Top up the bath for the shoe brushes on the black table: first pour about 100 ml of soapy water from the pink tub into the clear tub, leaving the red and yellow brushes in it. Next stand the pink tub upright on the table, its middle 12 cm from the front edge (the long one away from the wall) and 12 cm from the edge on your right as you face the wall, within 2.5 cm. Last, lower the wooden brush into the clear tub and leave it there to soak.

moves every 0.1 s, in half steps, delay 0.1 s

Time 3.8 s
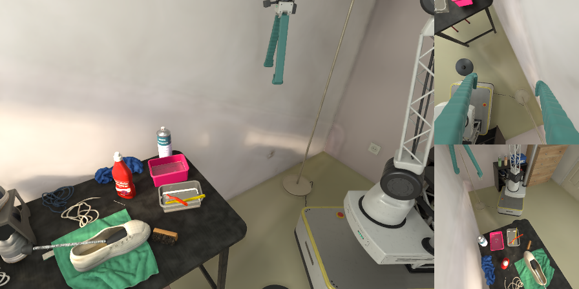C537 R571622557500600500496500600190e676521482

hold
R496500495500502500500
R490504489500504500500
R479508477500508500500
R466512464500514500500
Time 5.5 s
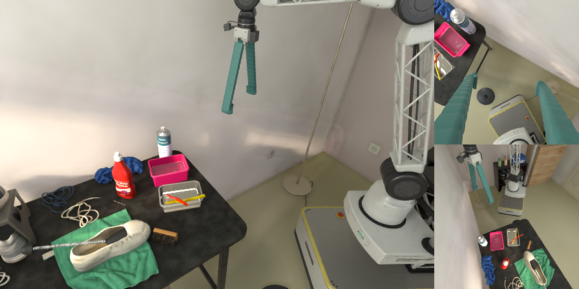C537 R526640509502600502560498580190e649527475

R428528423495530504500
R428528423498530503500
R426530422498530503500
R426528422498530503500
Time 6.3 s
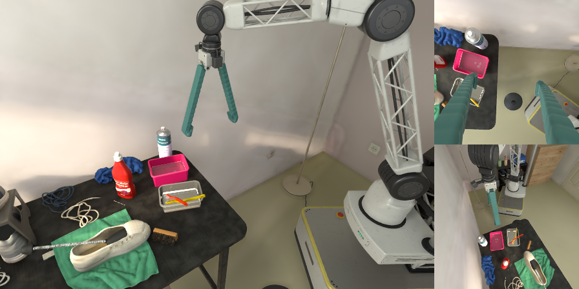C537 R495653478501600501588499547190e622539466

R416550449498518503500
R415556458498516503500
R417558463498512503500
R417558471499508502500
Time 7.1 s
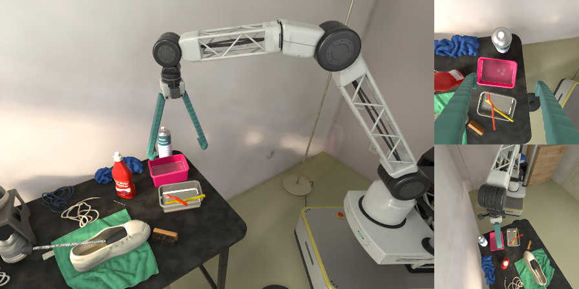C537 R464675465501600500594499534190e591561462

R487512499
R496504500
hold
hold
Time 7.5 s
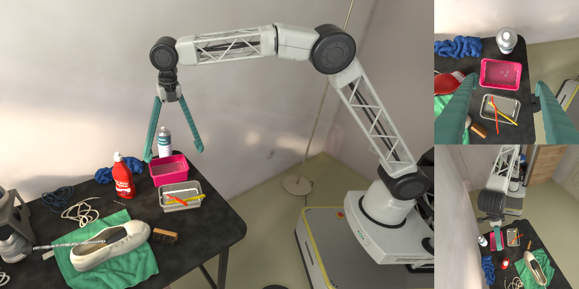C537 R462676465500600500594500535190e590561462

hold
hold
R494506501
R486514503
R474530507
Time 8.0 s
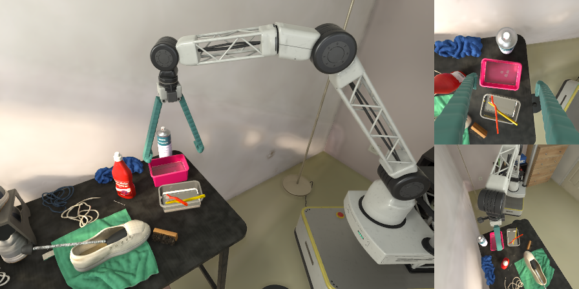C537 R461677465500600500594500535190e589562462

R466544509
R467556507
R478558505
R489558502
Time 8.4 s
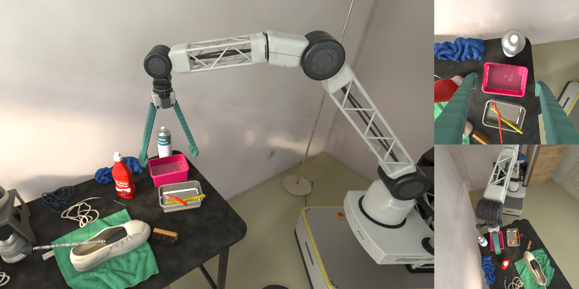C537 R455686466501600500594500535190e582569463

R497558501
R500552500
R502546501
R500534500
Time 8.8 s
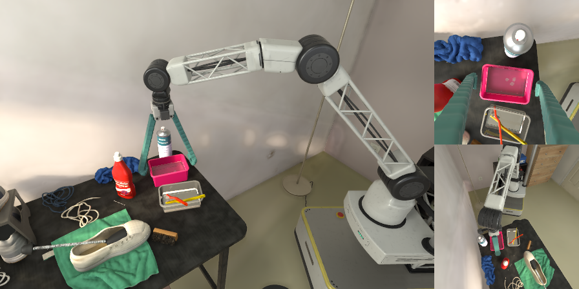C537 R454698467500600500594500535190e580571463

R500524500
R500512500
R500506500
hold
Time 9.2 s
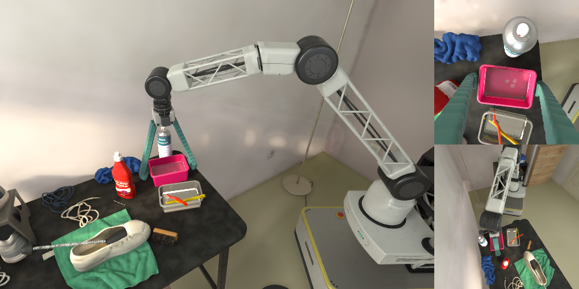C537 R454703467500600500594500535190e580571463

R500500500500502500471
hold
R500500500500500500500
hold
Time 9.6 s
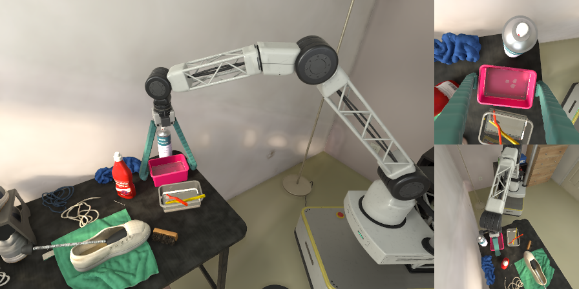C537 R454703467500600500594500534187e580571463

hold
hold
hold
hold
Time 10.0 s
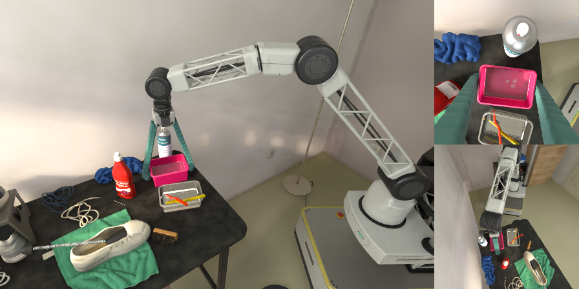C537 R454703467500600500594500534165e580571463

hold
R500500500500500500495
hold
hold
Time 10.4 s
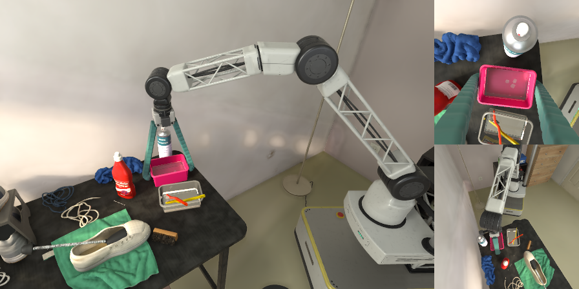C537 R454703467500600500594500534164e580571463

hold
hold
hold
hold
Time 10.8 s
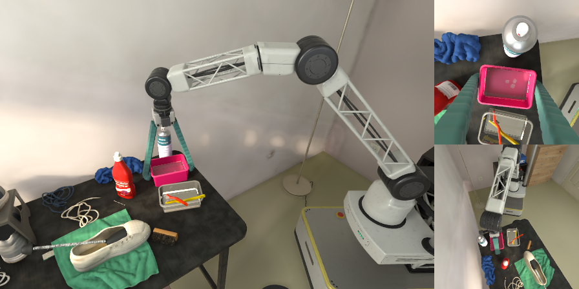C537 R454703467500600500594500534163e580571463

R501492498
R503482499
R500468500
R500454500
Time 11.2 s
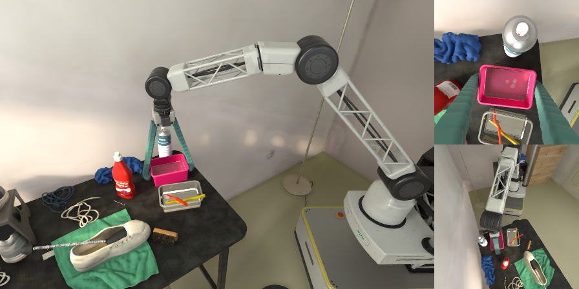C537 R454701467500600500594500534162e581571463

R500436500
R500426496500498500500
R501432484500494500500
R501448472500490500500
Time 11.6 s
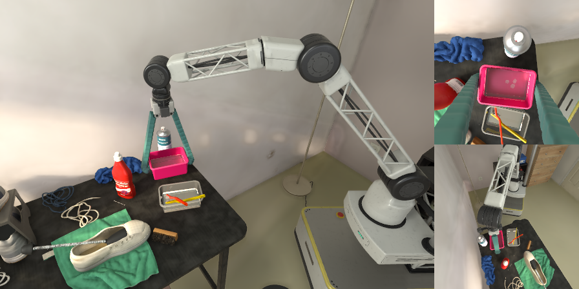C537 R454689466500600500594500535162e582569462

R501468458500484500500
R502482449500478500500
R503492440500476500500
R502494437500476500500
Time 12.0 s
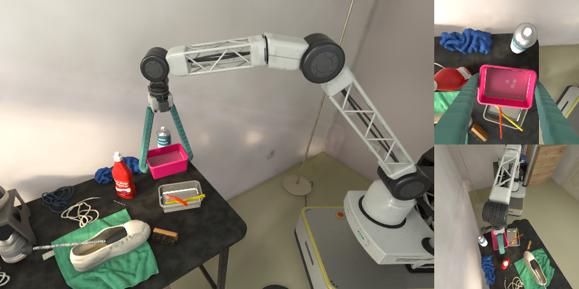C537 R454683457500600500588500547162e583568457

R501496446498480499500
R502498456498484499500
R501498472497488501500
R502496482
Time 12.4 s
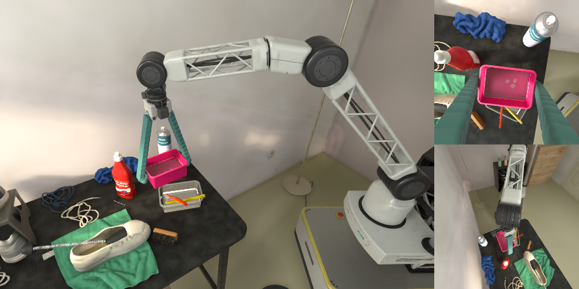C537 R455683446500600500581499559162e583569452

hold
R499496497500498500500
hold
hold
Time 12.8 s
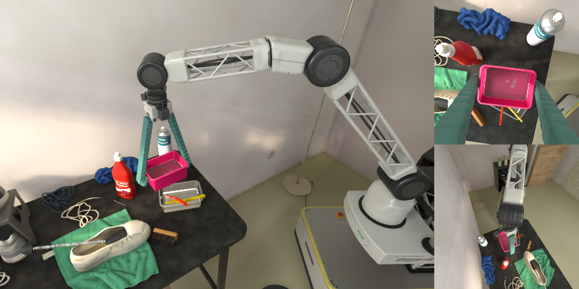C537 R455683445500600500579500561162e583568452

hold
R500496496500498500500
R498496492501496503500
R495494482500492504500
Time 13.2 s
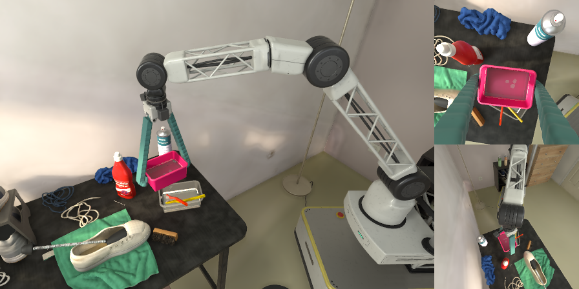C537 R455683444500600500579500562162e583568452

R490490475500486507500
R488492466500482507500
R487492461499478509500
R485490457500476512500
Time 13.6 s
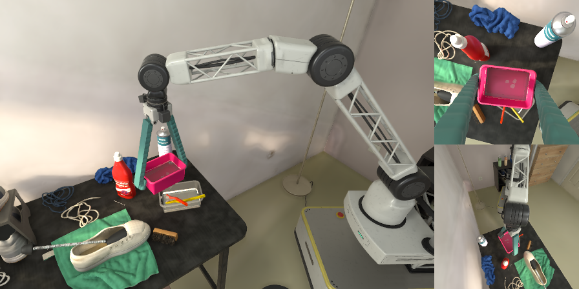C537 R452682438495600500572504570162e586566449

R483488456500476512500
R485490460499478513500
R487496465498482515500
R490496475496486517500
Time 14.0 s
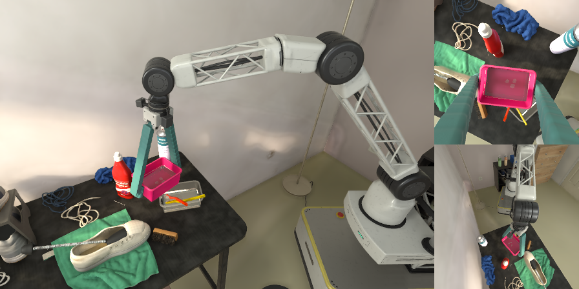C537 R449682429486599498558509581162e591561446

R492498483495490518500
R493500488495492518500
R495500492496494517500
R499500497496498514500
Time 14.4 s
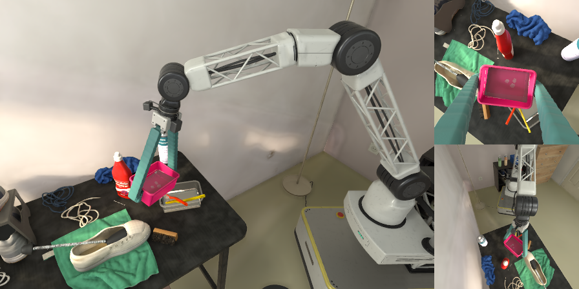C537 R447682426473596494550519585162e601553447

R504496500496500514500
R508494503496500514500
R510492504498500515500
R510492504496500514500
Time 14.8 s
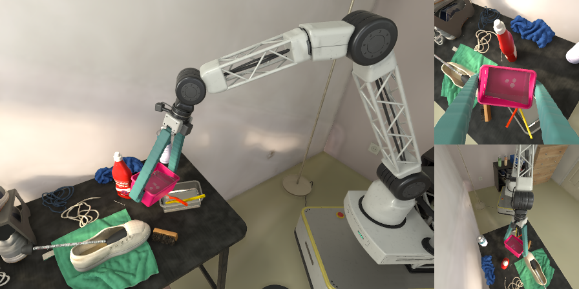C537 R447683425462592491547527584162e610546449

R512488503496500514500
R510488504497500512500
R508488503498500511500
R508490503499500509500
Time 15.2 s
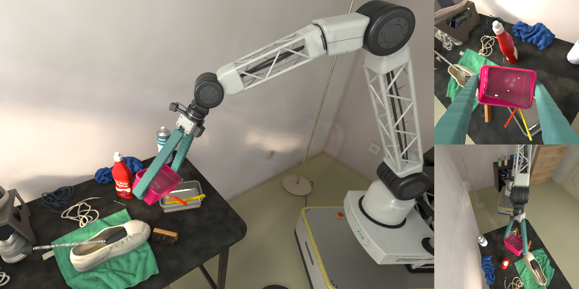C537 R449681426452587488543535583162e619541451

R506490502497500508500
R506494502498500506500
R504494500500500504500
R504494500
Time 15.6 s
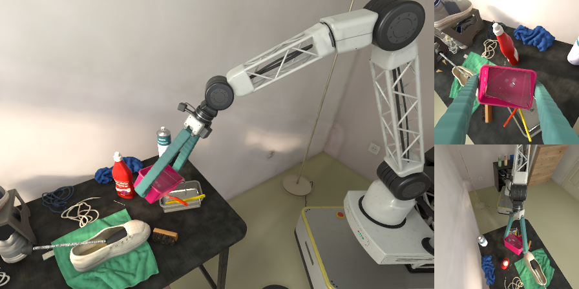C537 R450680426447584487541539583162e623538451

R504494500500500500500
R503498499500500500500
R502496501499500502500
R502496501501500503500
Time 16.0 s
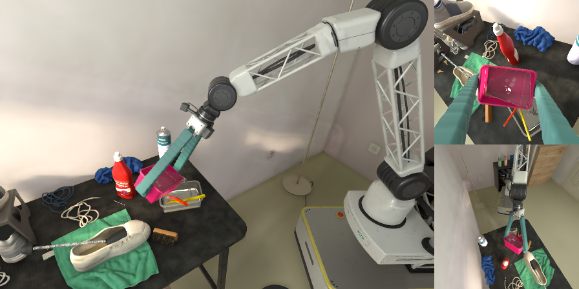C537 R450680426446583487540540583162e624538451

hold
R503496499
R503498499500500500500
R502496501499500502500
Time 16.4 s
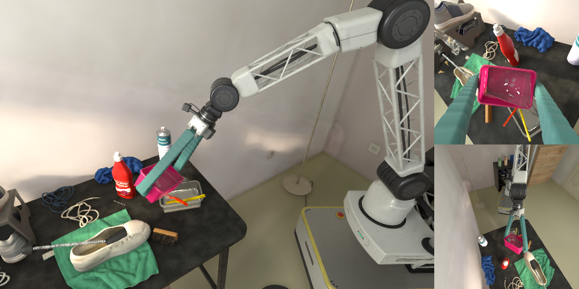C537 R451679426445582487540540583162e625537451

hold
hold
hold
hold
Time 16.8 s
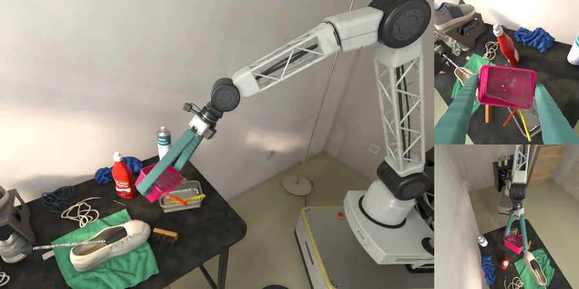C537 R451679426444582486539541582162e625537452

R498500499501500498500
R497502498503500492500
R492506497504500483500
R488508497504500479500
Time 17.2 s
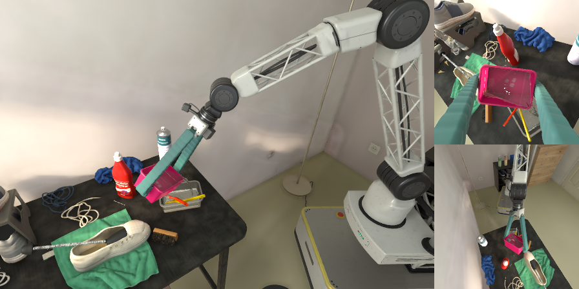C537 R451680426447584487541538583162e621539451

R485510498506500475500
R485508498508500477500
R485506498506500475500
R488502497505500477500
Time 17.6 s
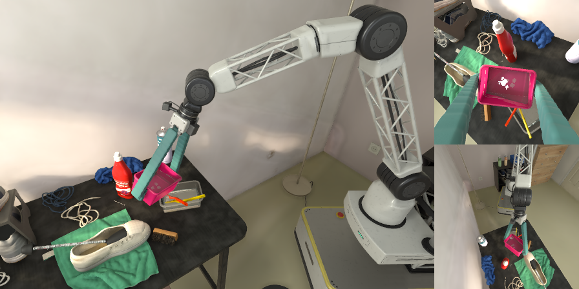C537 R448682426465593492547525584162e606549448

R489500498504500479500
R492494497506500480500
R495488497506500480500
R499482494506500480500
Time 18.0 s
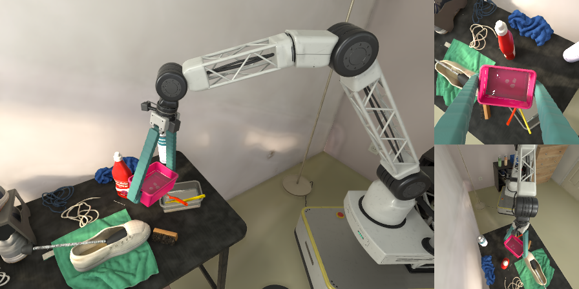C537 R446682425481598496551514585162e591562445

R503476495505500482500
R506474494504500483500
R506476494502500485500
R505484496503500488500
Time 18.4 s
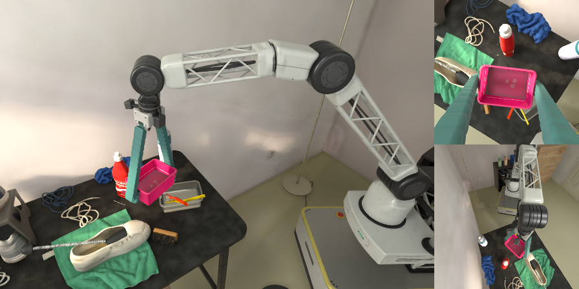C537 R447677424494600499552504585162e579573442

R504490498502500489500
hold
hold
hold
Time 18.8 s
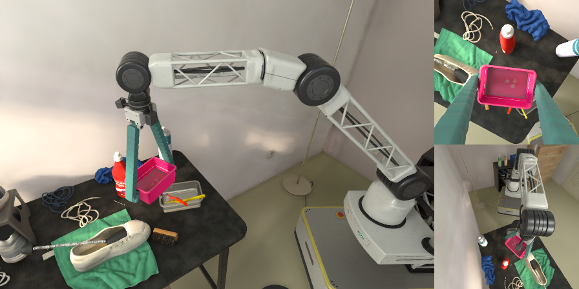C537 R447676424500600500552500585162e574579441

hold
R508498498
R518496495
R530496491500504500500
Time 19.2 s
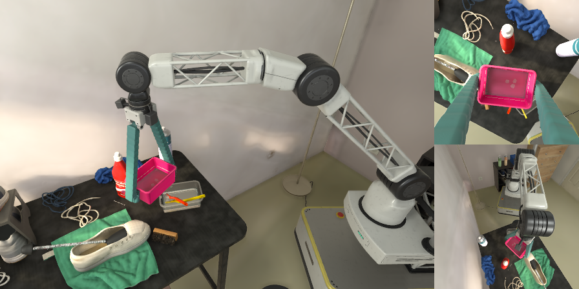C537 R448676423500600500552500585162e576577441

R544496487500506500500
R560498484500508500500
R575496479500508500500
R589496476500510500500
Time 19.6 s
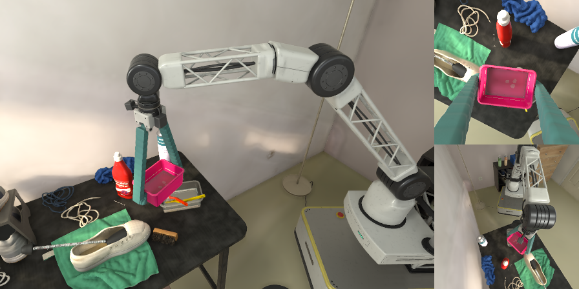C537 R458676420500600500556500583162e588565440

R595498473499510497500
R598498473499512497500
R598498473499512497500
R598496473499512497500
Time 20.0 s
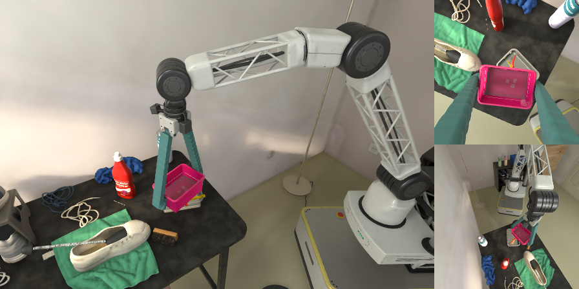C537 R478677415499600500563500578162e606550439

R592500475499510497500
R579512480499508497500
R564522482499508497500
R544540487
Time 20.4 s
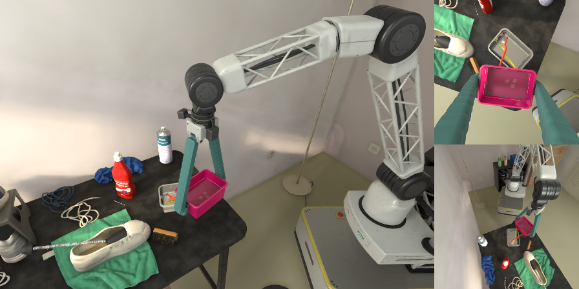C537 R496679410498600500568501573162e620541438

R529554492499504497500
R514566497
R506566499
R500558500
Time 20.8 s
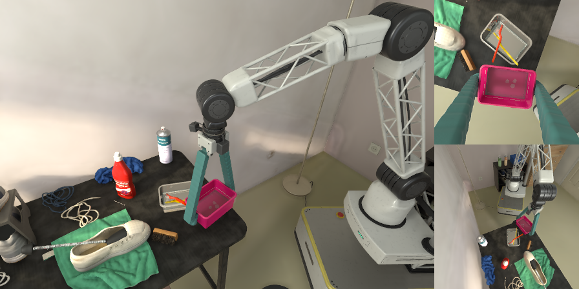C537 R501691408500600500570500571162e618542437

R502544501
R500532500
R500522500
R500516500
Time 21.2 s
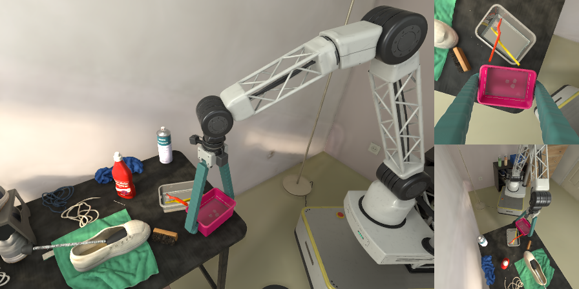C537 R501701408500600500570500571162e616544437

R502512501500500500523
R500506500
hold
hold
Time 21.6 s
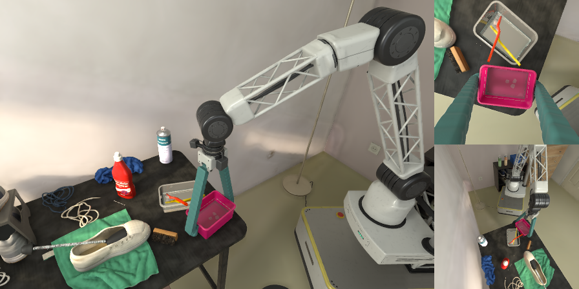C537 R501703408500600500570500571162e615544436

hold
hold
hold
hold
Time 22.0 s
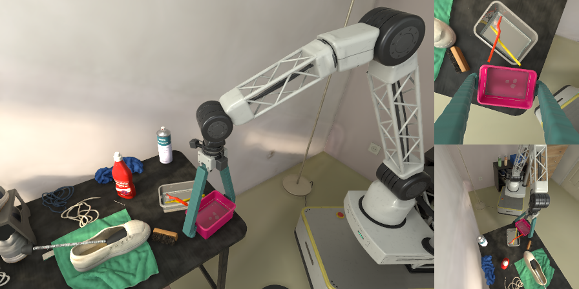C537 R501703408500600500570500571185e615545436

hold
hold
R500492500
R500480500
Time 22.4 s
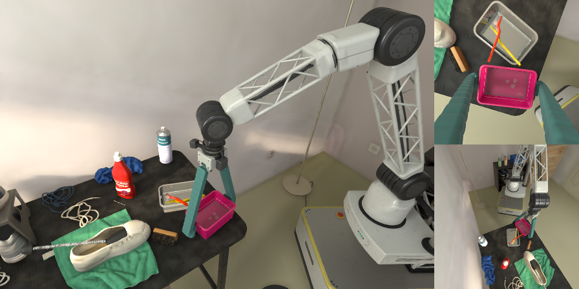C537 R501703408500600500570500571185e615544436

R502460501
R502444501500500500460
R500428500500500500460
R497420498500498500460
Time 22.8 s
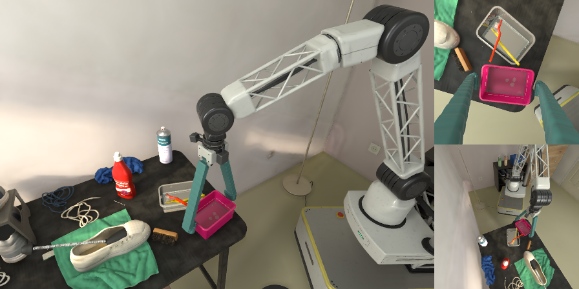C537 R501694408499600500570500571185e619542437

R491428492502494501500
R483444486502490504500
R469470478505486508460
R459486471505480510460
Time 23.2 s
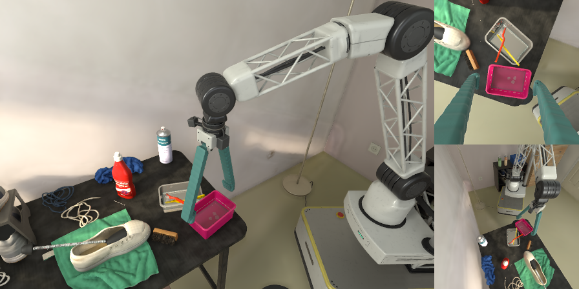C537 R499680406497600501566501575168e621541436

R447500464509474513460
R440502460509472515460
R436502455508470517460
R437502457507470519460
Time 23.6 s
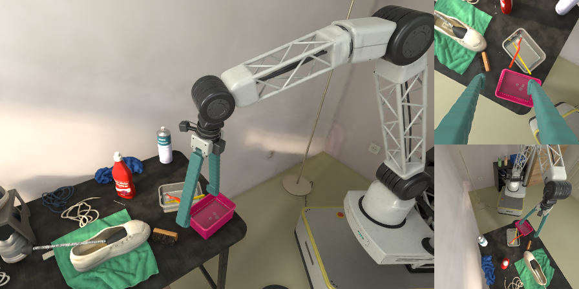C537 R488680398488599506551501586132e618544430

R440504457508470517460
R441502458508472517460
R449502465505476515460
R461500472503480514460
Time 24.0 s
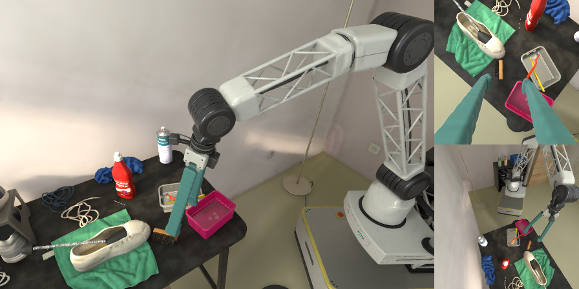C537 R475680389476597508532500595096e616546425

R473500483502486511461
R483500489501492506500
R492500495501496503500
hold
